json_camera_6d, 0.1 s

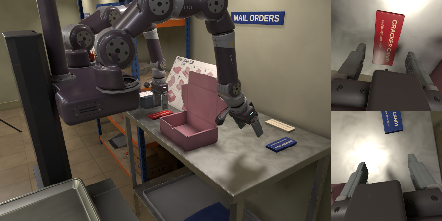R 323 69 986, 51 66 56, 50 30 -81, 78. L -28 -32 1407, 4 93 37, 54 29 -79, 78. Base. Camera 560, -4 -93 -37
{"right": {"position": [0.323, 0.069, 0.986], "rotation": [0.700, -0.691, 0.182, 0.505, 0.298, -0.810], "gripper": 0.078}, "left": {"position": [-0.028, -0.032, 1.407], "rotation": [0.840, -0.233, 0.491, 0.542, 0.291, -0.789], "gripper": 0.078}, "base": [0.000, 0.000, 0.000]}

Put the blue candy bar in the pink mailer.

{"right": {"position": [0.367, 0.058, 1.002], "rotation": [0.703, -0.686, 0.185, 0.505, 0.299, -0.810], "gripper": 0.078}, "left": {"position": [-0.028, -0.031, 1.408], "rotation": [0.839, -0.236, 0.489, 0.542, 0.295, -0.787], "gripper": 0.078}, "base": [0.000, 0.000, 0.000]}
